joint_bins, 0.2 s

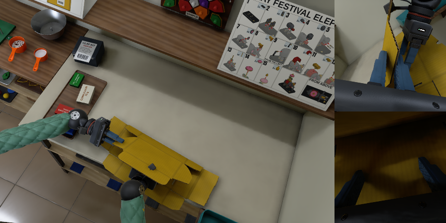R joints 4 35 -35 111 -1 -51 43, 687 -198 18, 76 12 -64, 15 -99 0, 90. L joints 10 21 -33 96 111 -49 -136, 655 -50 108, 14 -99 0, -64 -10 -77, 13. Torso joints 847. Camera 350 -406 1281, 41 22 -89, 60 -80 8

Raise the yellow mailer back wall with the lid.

128 128 128 128 128 128 128 208 130 129 127 128 129 127 135 27 128
